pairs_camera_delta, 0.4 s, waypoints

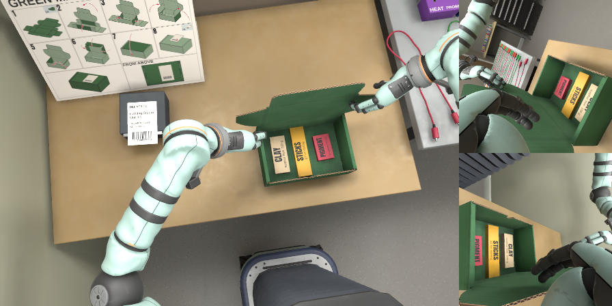R 311 -129 833, -28 -11 95, -74 66 -14, 60, tips 12 3 105, 18 76 105, 4 75 105. L 22 -31 799, -1 -15 99, -100 5 -1, 60, tips 12 -3 104, 18 -76 105, 4 -75 105. Base. Camera 1810, 0 -20 -98

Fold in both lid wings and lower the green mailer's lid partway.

R: position x=-3 y=+1 z=+12 rotation rx=-0.2 ry=+0.0 rz=-0.8 grip=+1 thumb thumb_x=+0 thumb_y=+0 thumb_z=+0 index index_x=+0 index_y=+0 index_z=+0 middle middle_x=+0 middle_y=+0 middle_z=+0 | L: position x=+21 y=-58 z=+0 rotation rx=+4.1 ry=+4.6 rz=+18.5 grip=+1 thumb thumb_x=+0 thumb_y=+0 thumb_z=+0 index index_x=+0 index_y=+0 index_z=+0 middle middle_x=+0 middle_y=+0 middle_z=+0 | base forward=+0 left=+0 turn_left=+0.0
